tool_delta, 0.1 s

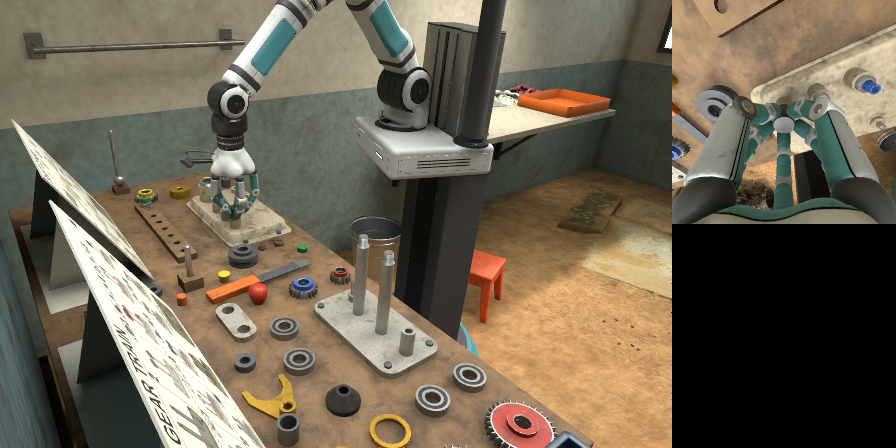R -222 489 1039, 0 100 0, 67 0 75, 23, tips 0 -20 146, 19 -6 147, 12 16 147, -12 15 147, -19 -6 147. Base. Camera 572, 2 45 89, 100 -4 0

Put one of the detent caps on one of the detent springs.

R500500494500500493499t500500499i500501499m500500499r500499499l500500499 B500500500
